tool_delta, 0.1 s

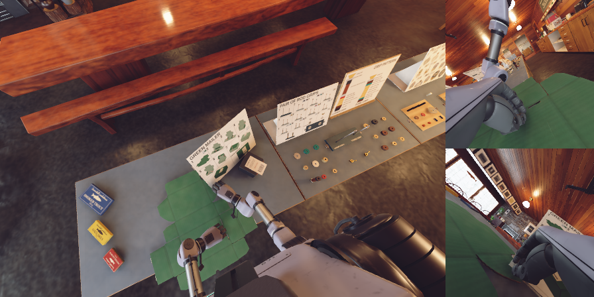R -49 926 104, -55 72 42, -63 -69 36, 3, tips 15 38 124, 21 56 126, 5 56 125, -12 57 122, -30 58 109. L -8 934 -137, 34 93 12, -80 35 -48, 0, tips 16 -45 122, 21 -58 125, 5 -56 125, -12 -57 122, -30 -58 109. Base. Head -25 68. Camera 1750, 0 93 37, 100 0 0

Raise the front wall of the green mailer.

R494501503t500500500i500500500m500500500r500500500l500500500 L505500513500500500506t499510503i500502500m500500500r500499500l500500500 E500500
